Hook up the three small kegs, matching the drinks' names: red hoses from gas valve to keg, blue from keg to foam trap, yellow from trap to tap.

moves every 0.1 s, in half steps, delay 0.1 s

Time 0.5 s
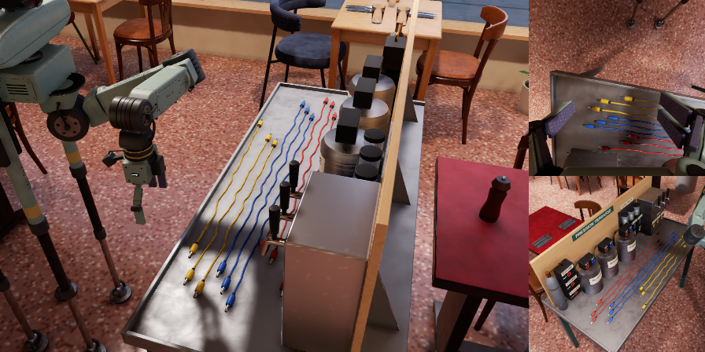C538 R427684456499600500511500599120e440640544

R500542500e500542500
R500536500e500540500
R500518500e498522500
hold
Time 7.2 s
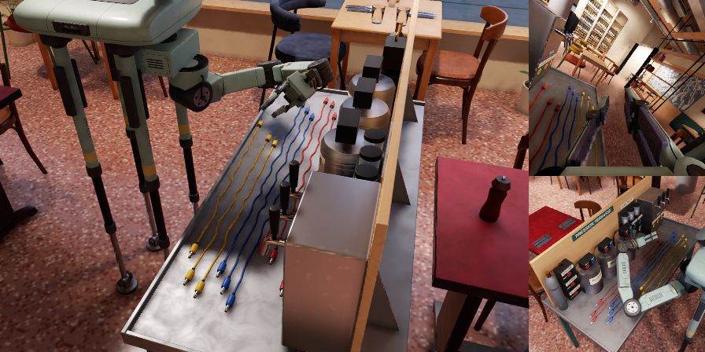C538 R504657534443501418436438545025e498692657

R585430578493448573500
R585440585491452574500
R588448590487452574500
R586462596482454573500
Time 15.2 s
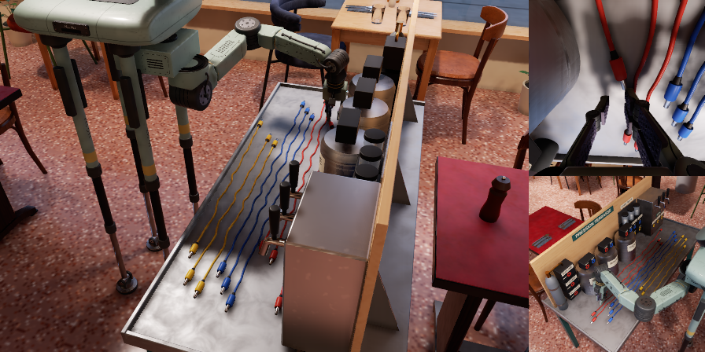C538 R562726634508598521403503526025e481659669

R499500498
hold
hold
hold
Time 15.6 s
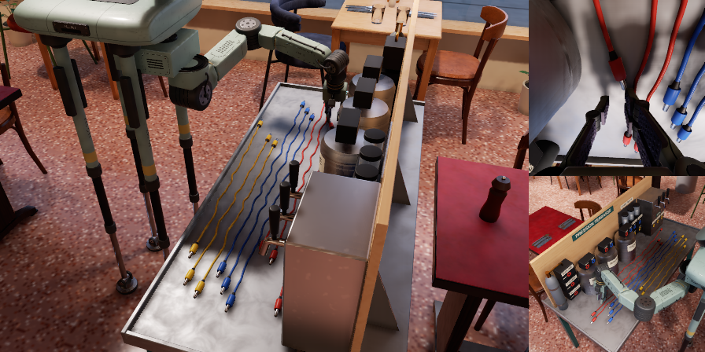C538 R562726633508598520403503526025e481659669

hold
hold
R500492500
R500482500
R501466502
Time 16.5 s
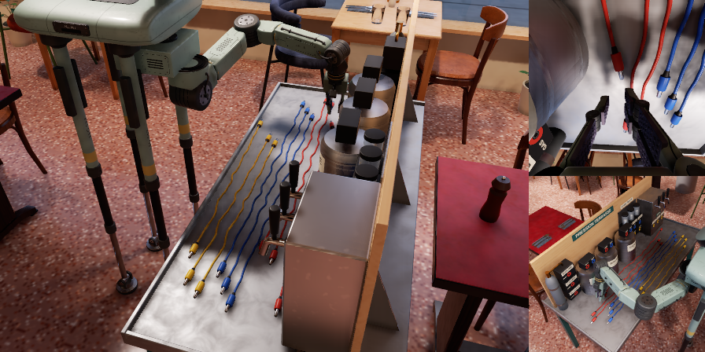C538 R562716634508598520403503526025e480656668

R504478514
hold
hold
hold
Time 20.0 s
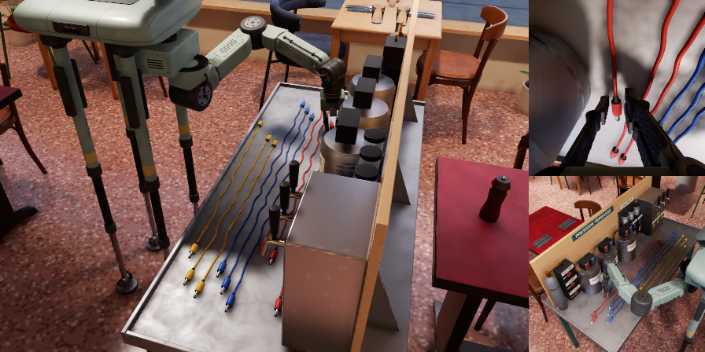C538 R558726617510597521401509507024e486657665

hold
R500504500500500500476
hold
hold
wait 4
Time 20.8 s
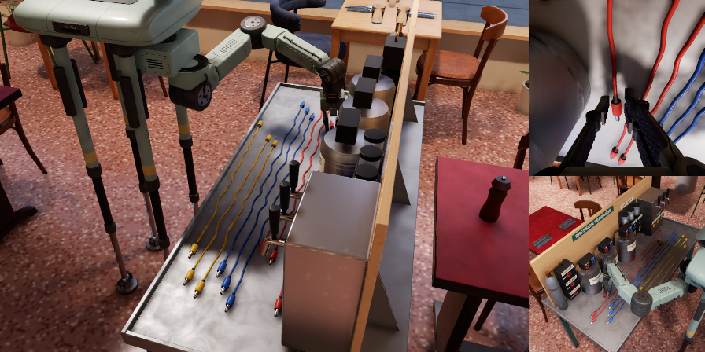C538 R558726617510597521401508507020e486657665

hold
hold
hold
hold
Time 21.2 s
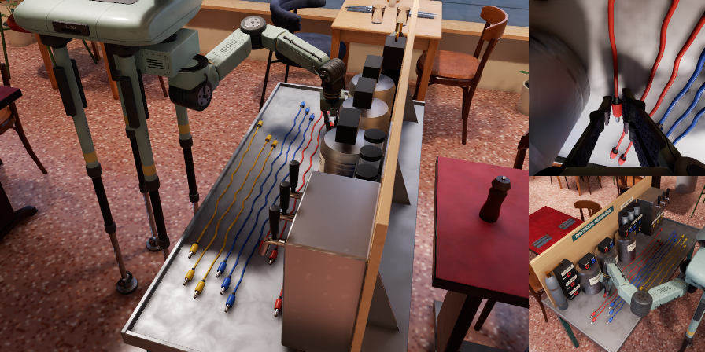C538 R558726617510597521401509507016e486657665

hold
hold
hold
R503498501
R503490501
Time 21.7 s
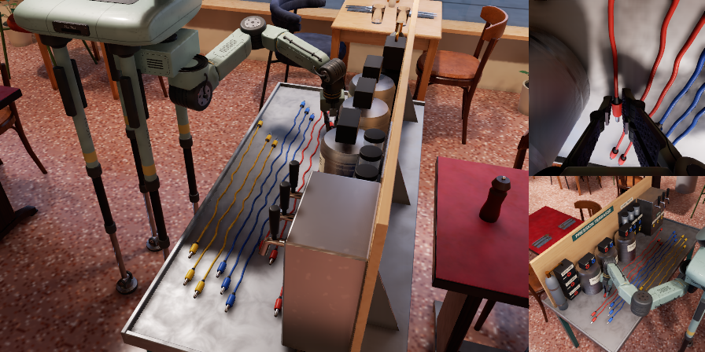C538 R558726617510597521401509507015e486657665

R499476503500502500500
R498464505500506500500
R499462512500516500500
R496464521501528502500
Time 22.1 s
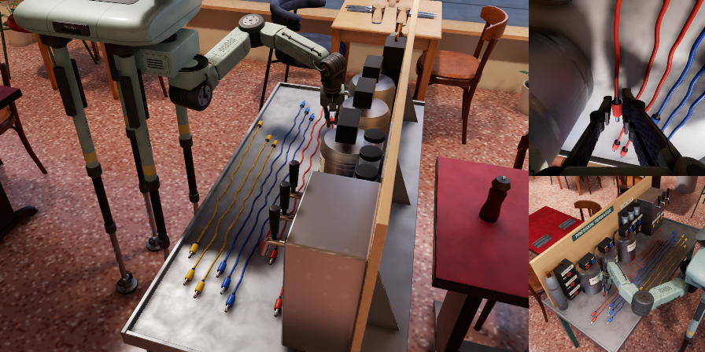C538 R558721618511597520401509511015e484655665

R495474533500540504500e465492520
R497484538500550504500e462500523
R505492537501556502500e465510524
R513496536503558501500
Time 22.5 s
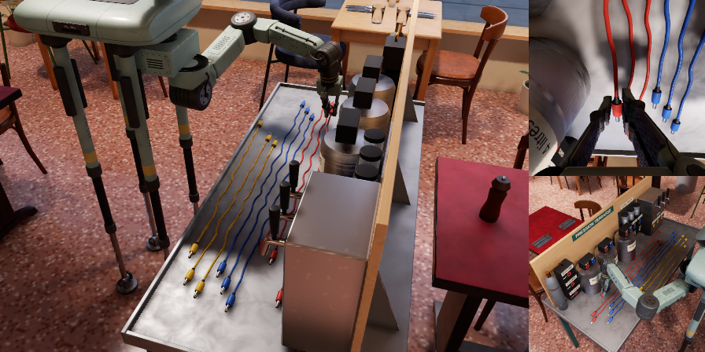C538 R557715625515598516410507543015e477654669

R522496534503556501500
R529494531503556501500
R533496529503558503500e498516505
R533496531503558503500e503512501
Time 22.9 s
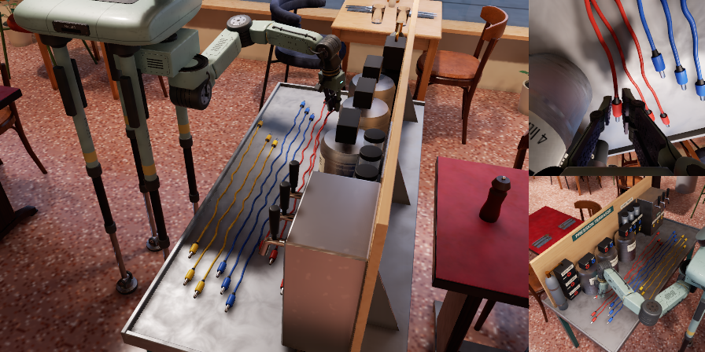C538 R563714632520597510436505577015e473658673

R533494529503556501500e503518503
R534494529502558499500e505518502
R535494530503560501500e508514499
R534496529504558500500
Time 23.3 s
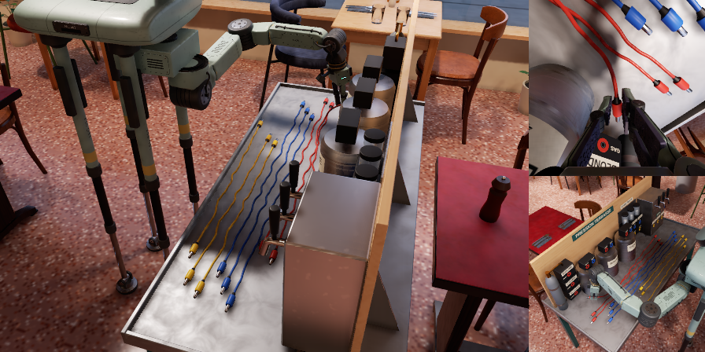C538 R571713640521598501481503598015e475663673

R534496527504556498500
R535496526504552498500
R539496518502544499500
R539496509502532499500
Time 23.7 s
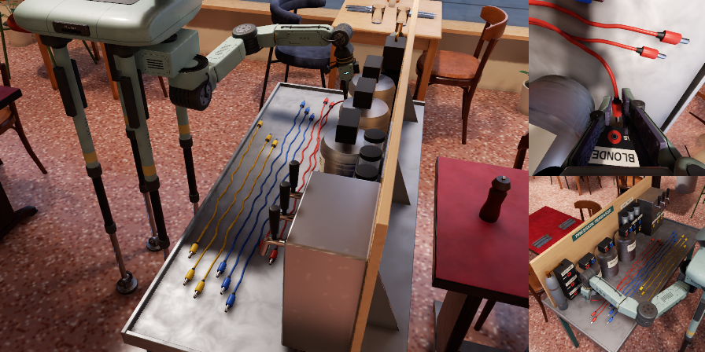C538 R578713645521598495516502599015e478666672

R538496501504520498500e531496480
R531498497502510499500e527492482
R520500496
R510500498
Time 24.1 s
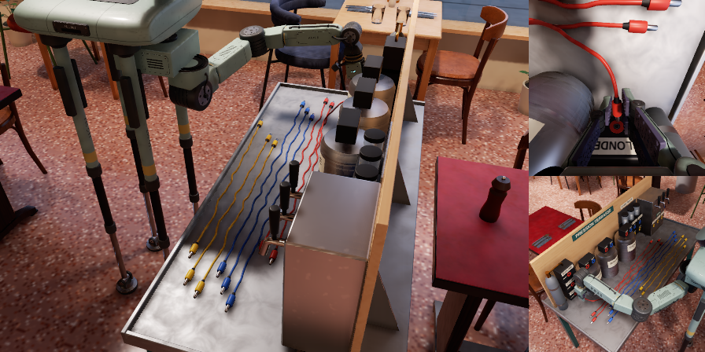C538 R586712645521598493529501596015e486666667

R504500498
hold
hold
hold
hold
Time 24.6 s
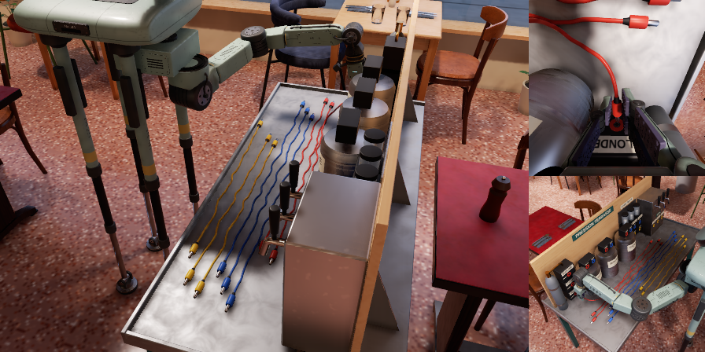C538 R586712645521598493529501596015e486666667

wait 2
R506500499503504501500
R513500499503510501500
R518500496
R522502495502504499500
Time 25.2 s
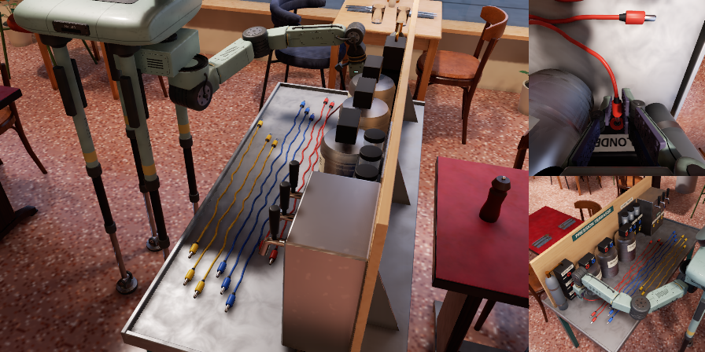C538 R589712644520598493533500594015e489666665

R519500494502504499500
R514500496
R509500496499500498500
hold
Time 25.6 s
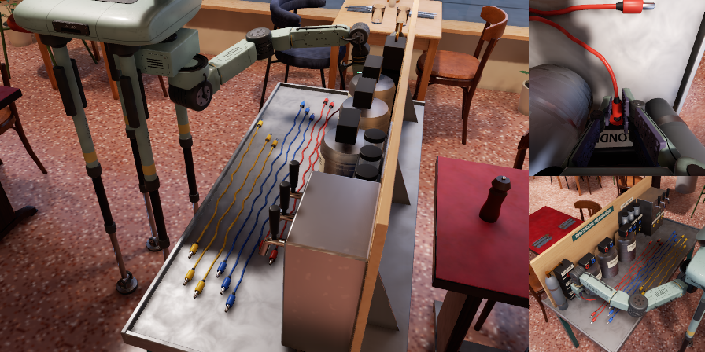C538 R591712644519598494535499594015e491667663

hold
hold
R507500497
R513500494
R519500489498500496500
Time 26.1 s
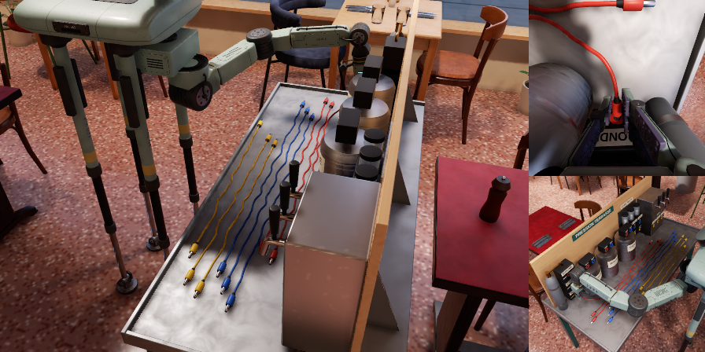C538 R592712643520598494534499594015e492667662

R523500488499502494500
R527500486499502492500
R528500483
R524500485
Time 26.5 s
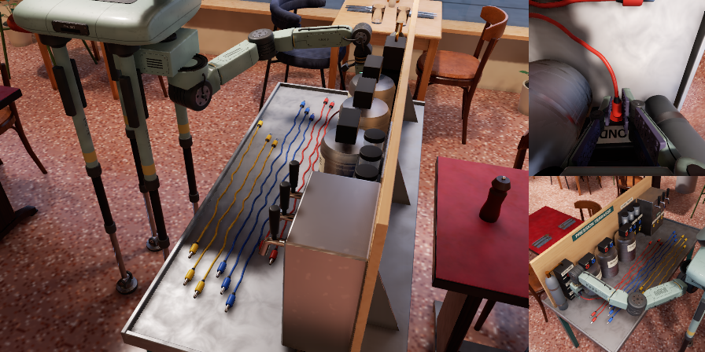C538 R594712643520598494534499594015e494667661

R521500489
R516500491498502495500
R509500496498502496500
R502500499499502498500
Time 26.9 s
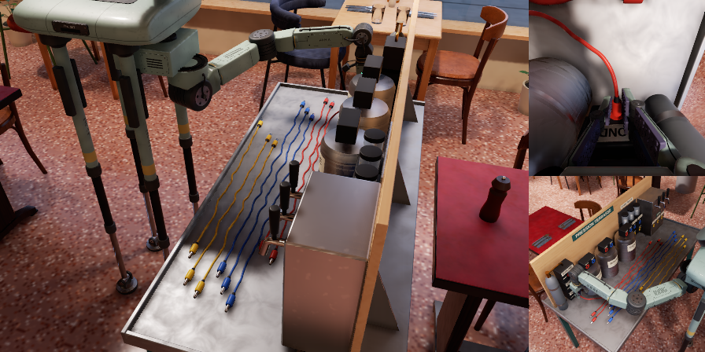C538 R594712643519598494534499594015e494667661

R497500503500500500500e493490503
Re496492502
hold
hold
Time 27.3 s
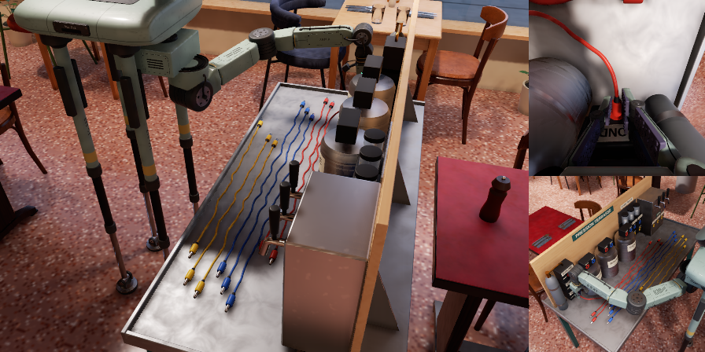C538 R594712643519598494534499594015e494666661

hold
R497500503501502502510
hold
R497500503500500500500
hold
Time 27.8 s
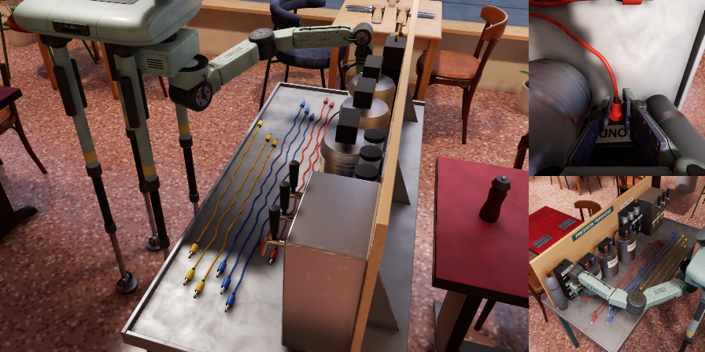C538 R593712643519598494535499594021e494666661

R499498498
R497496499
R493488503
R485480506500496500500
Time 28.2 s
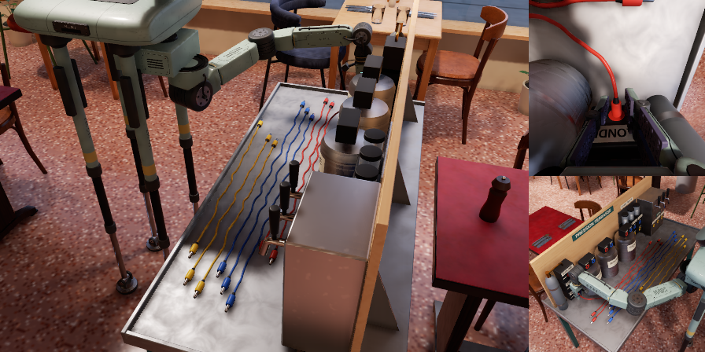C538 R593712643519598494534499594025e493666661

R479476507500490500500
R474476511500480500500
R470482516500468500500
R469494518502456499500e467480519
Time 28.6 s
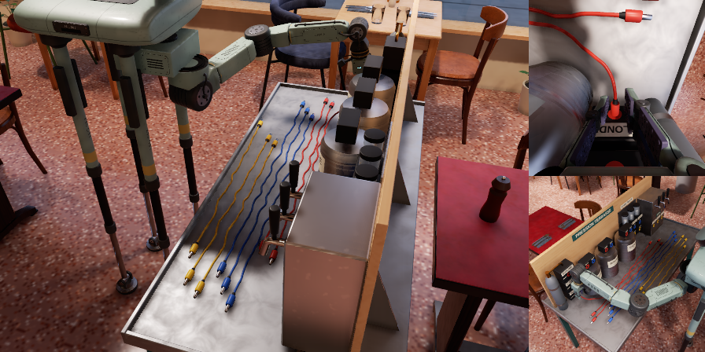C538 R589707645520598496526499597025e489663664

R469504520502448499500
R469508520502446499500
R468508521503442501500
R467508519503442501500e481480506
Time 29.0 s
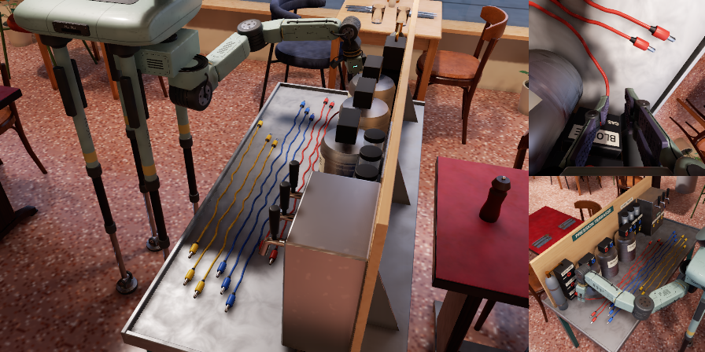C538 R582707649521598505489497599025e483660668

R468508521503442501500
R468508521503442501500
R468508521503440501500
R468508521503442501500e490488502
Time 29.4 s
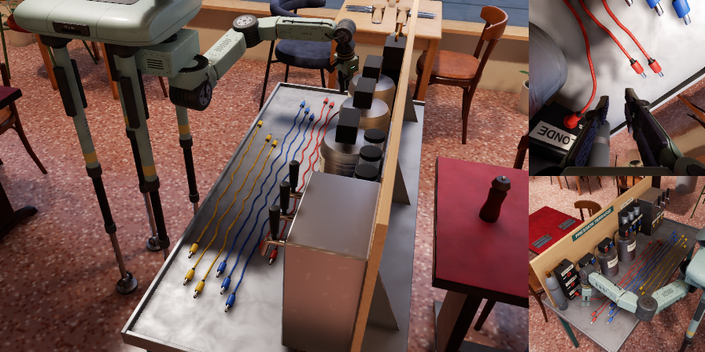C538 R574709654515598516443495582025e478657670

R467508519503442501500e492488501
R469508518501444502500e492490501
R472508517501452502500e494492501
R476506515501460502500
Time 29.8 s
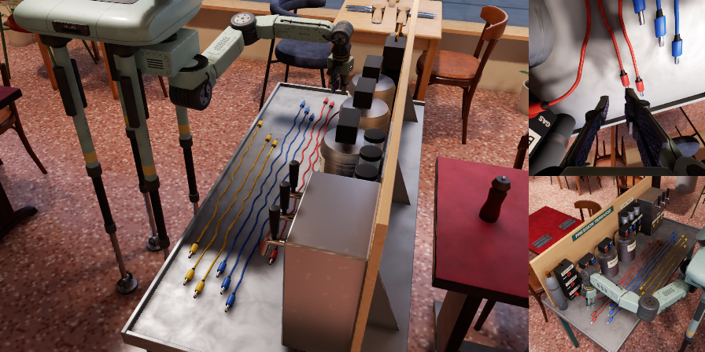C538 R568710658507597522417494555025e477655670

R484504509501472502500
R492502506500482500500
hold
R498500501
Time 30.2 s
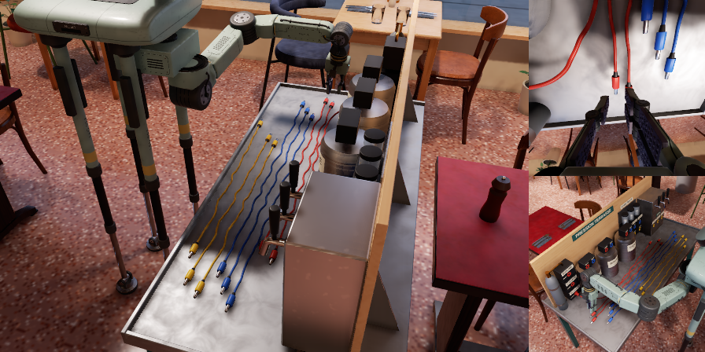C538 R564711660501597523406493534025e476654670

hold
hold
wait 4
R498510495
R497522488500498500500
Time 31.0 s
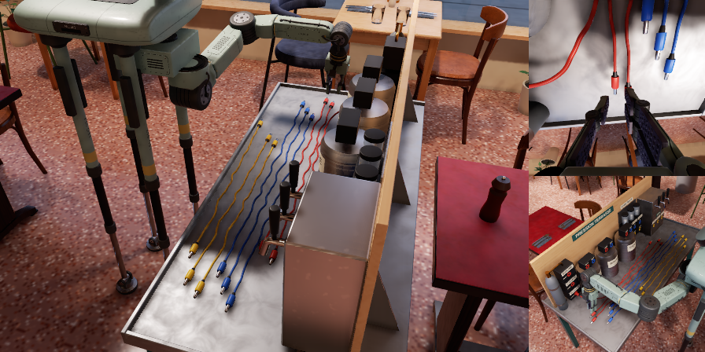C538 R564712660501597523406493534025e476655670

R496542482
R495556478500498500500e505518502
R495558485
R497546493
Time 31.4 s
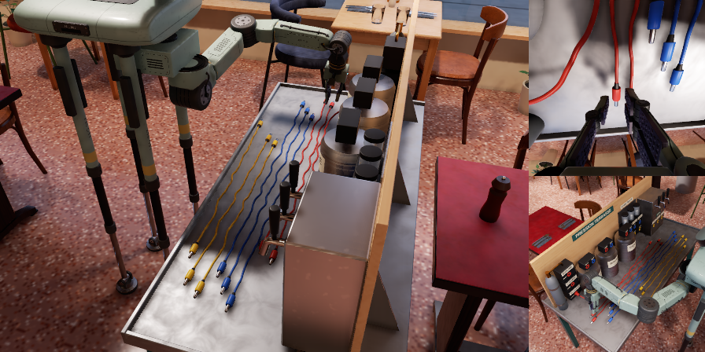C538 R563721656500597523406493532025e477659671

R499530498
R500516500
hold
hold
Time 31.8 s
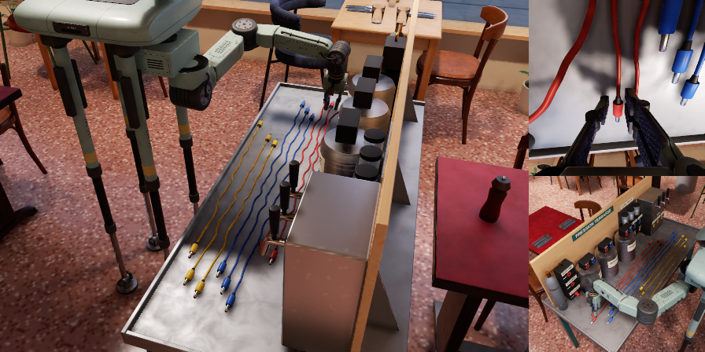C538 R562727656500597523406493532025e477661672

R500502500500500500475
hold
hold
hold
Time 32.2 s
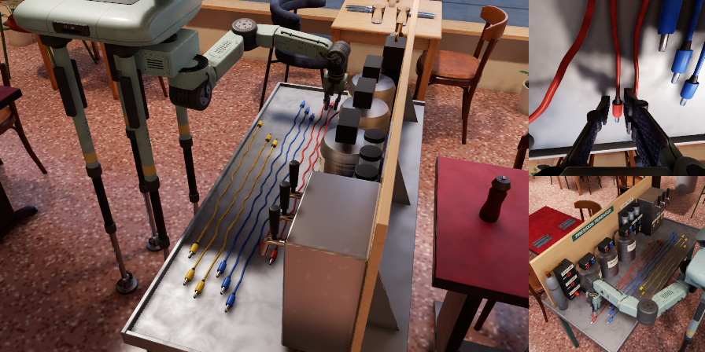C538 R562727656500597523406493532019e477661672

hold
hold
hold
hold
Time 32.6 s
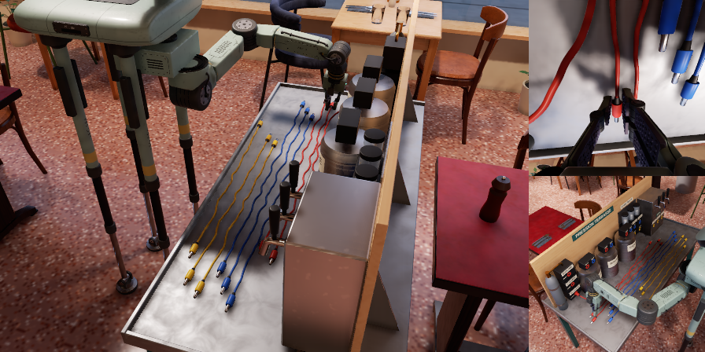C538 R562727656500597523406493532016e477661672

hold
hold
R502498499
R502490499
R500476500500502500500
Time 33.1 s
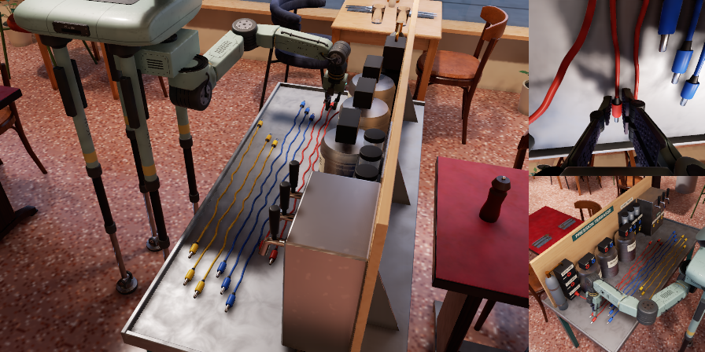C538 R562727656500597523406493532015e477661671

R502462499500506500500
R505452498500516500500e498474495
R511446495500526500500e499474494
R516450493500540500500e498482496
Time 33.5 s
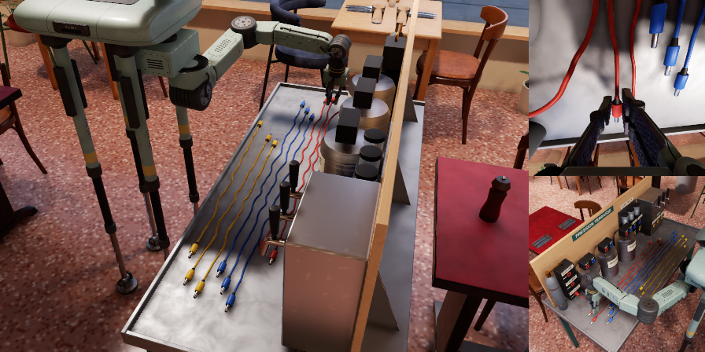C538 R563720655502597523408493538015e476658671

R520460491500548500500e498486496
R522464490500552500500e498488496
R523462488500556500500
R523464488500558500500
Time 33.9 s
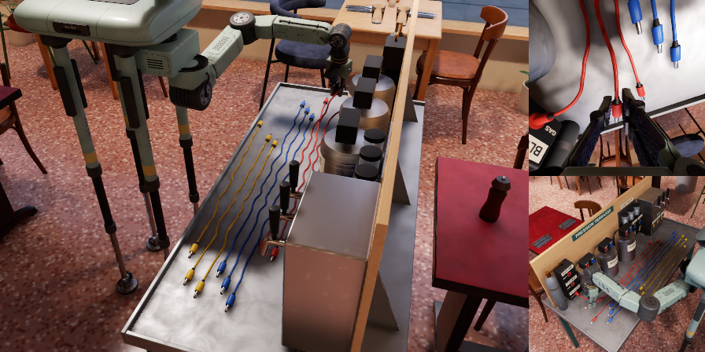C538 R568709653511597520430493571015e476654670

R523466488498558501500
R523464488498558501500e504500498
R521464488500556500500e503494497
R521464488499556498500e505494496
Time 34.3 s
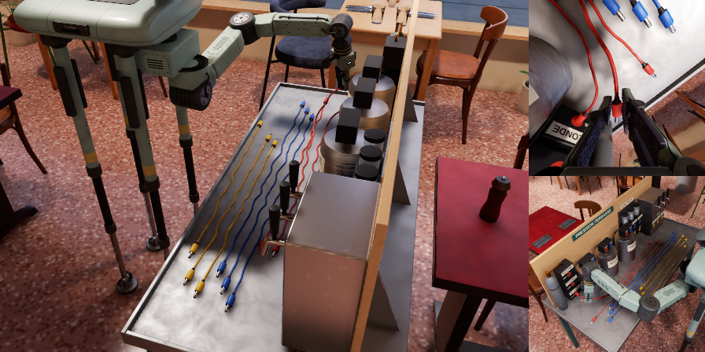C538 R573701651518598513467494594015e477654670

R524466490500556500500
R523466488500554500500
R525468487498550501500
R529474487498542501500
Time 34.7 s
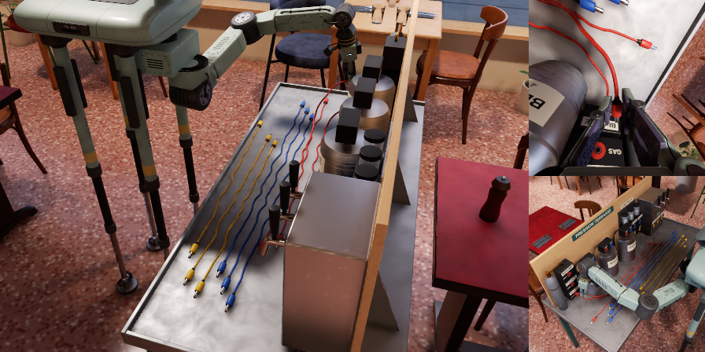C538 R578693648522598504508494600015e480655668

R533482485500532500500
R532490488502518499500
R529494492502508499500e523490479
R522498495e515492485
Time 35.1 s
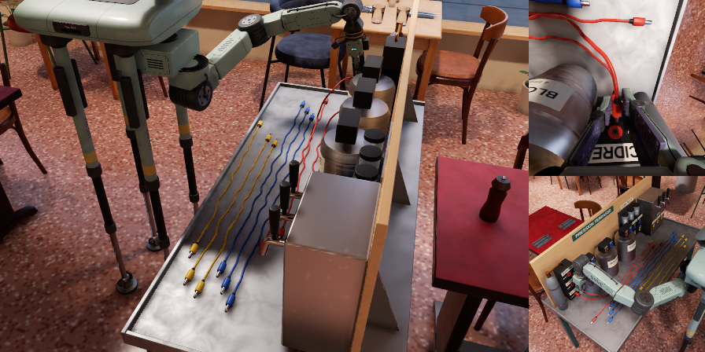C538 R584689645522598499527495596015e486655664

R512498497
hold
R500500500
hold
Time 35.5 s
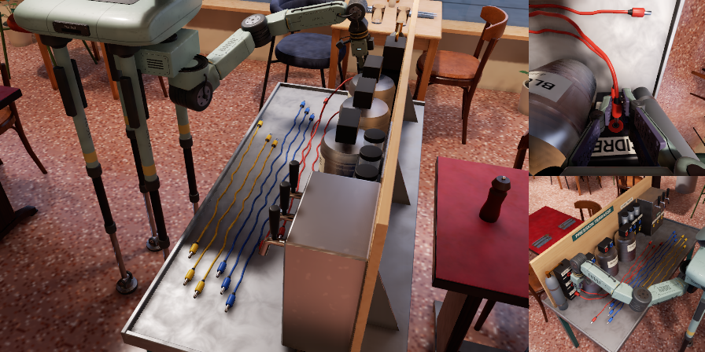C538 R587689645522598499528494596015e488654662

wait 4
R505500498498504501500
R511500495497506499500
R515500494
R519498494
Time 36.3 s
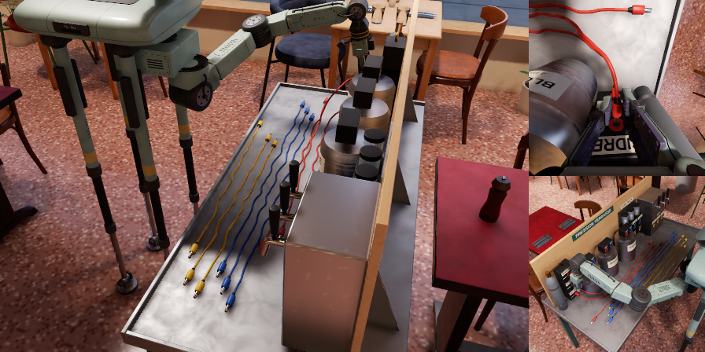C538 R588689644522598498530495595015e489654661

R517500495500502500500
R513500494501502497500
hold
hold
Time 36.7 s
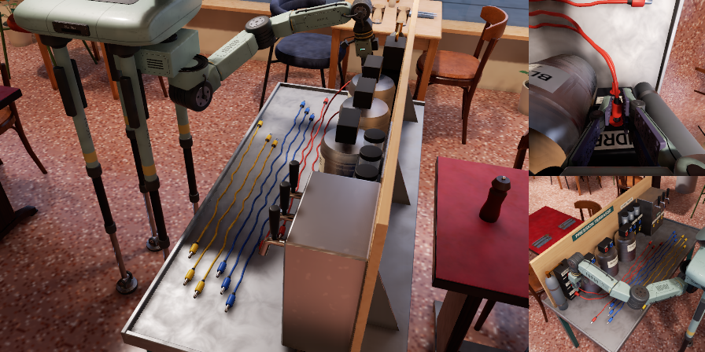C538 R591689643522597498531495595015e492655659

R511500495
R516500491
R521500488498502496500
R524500485498502495500
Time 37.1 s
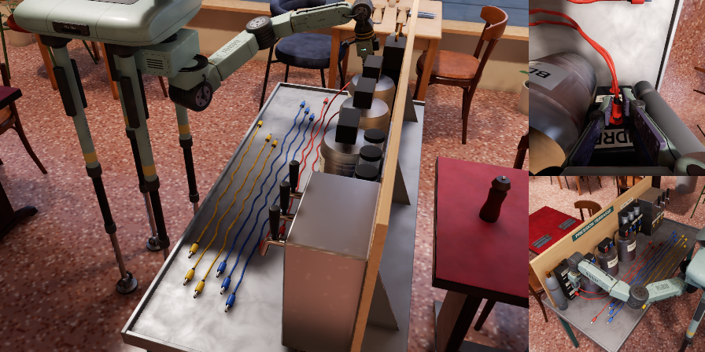C538 R592689643522597498531495595015e493655658

R528500483497502493500
R530502483
hold
hold
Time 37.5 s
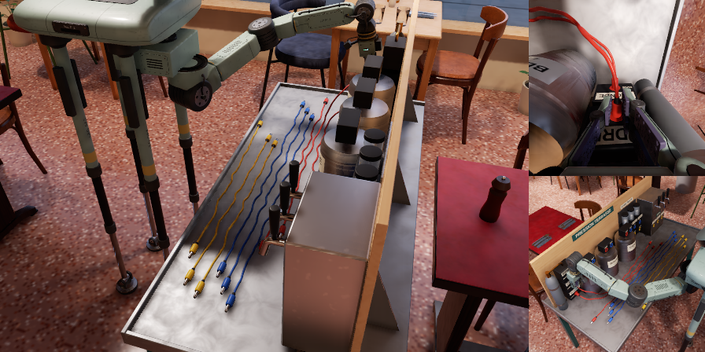C538 R594689643522598498531495595015e495655656

R515500489499502494500
R508500494500502496500
R503500497499502498500
R498498501500502500500
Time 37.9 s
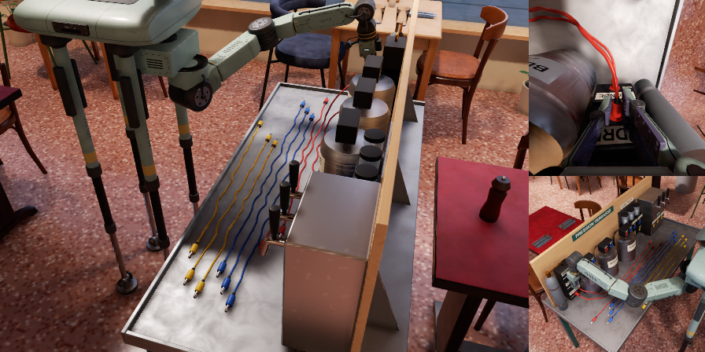C538 R594689642522598498531495595015e495655657

hold
R497498499
hold
hold
R500500500500500500500
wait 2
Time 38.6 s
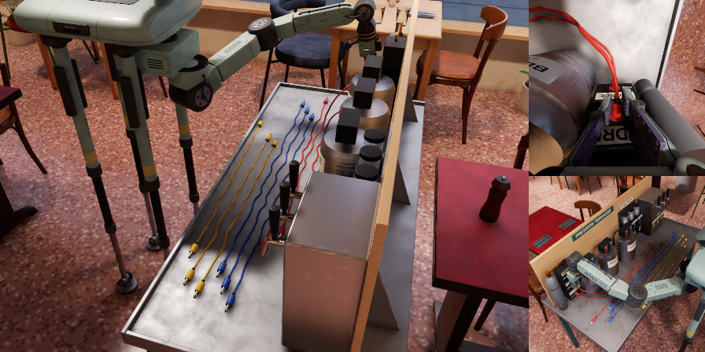C538 R594689642522598498531495595015e495655657

hold
R498500501500500500510
hold
hold
hold
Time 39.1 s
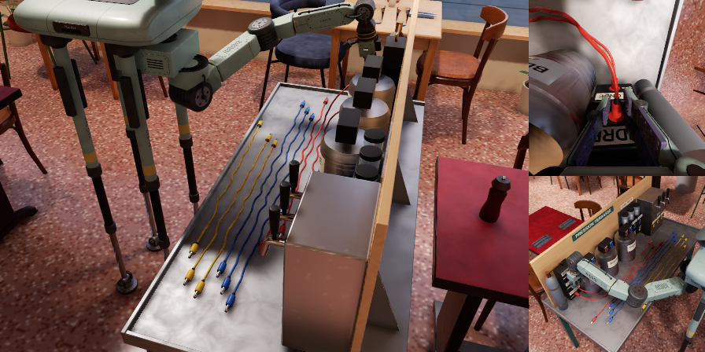C538 R593689643522598498531495595024e494655657

R500498500
R496496502
R491490504
R484480507500498500500
